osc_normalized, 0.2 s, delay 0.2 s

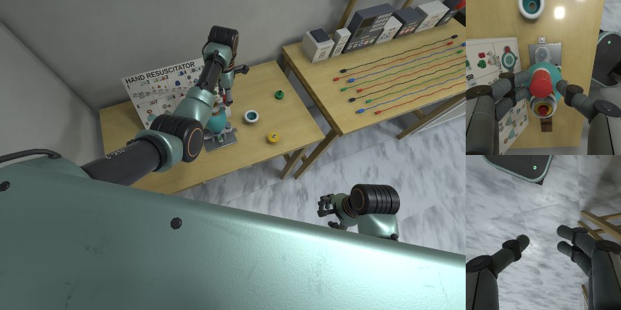R 268 -275 917, 0 0 -100, 92 40 0, 35, tips 0 -27 146, 12 25 147, -12 26 147. L 621 140 985, 0 0 -100, -90 -44 0, 33, tips 0 25 146, 12 -25 147, -12 -25 147. Base. Camera 112 11 1605, 41 8 -91, 20 -98 0

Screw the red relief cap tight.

[0.000, 0.000, 0.000, 0.000, 0.000, 0.000, 0.45, 0.000, 0.000, 0.000, 0.000, 0.000, 0.000, 0.000, 0.000, 0.000, 0.006, -0.003, 0.001, 0.002, -0.002, 0.662, 0.48, 0.000, 0.000, 0.000, 0.000, 0.000, 0.000, 0.000, 0.000, 0.000, 0.000, 0.000, 0.000]
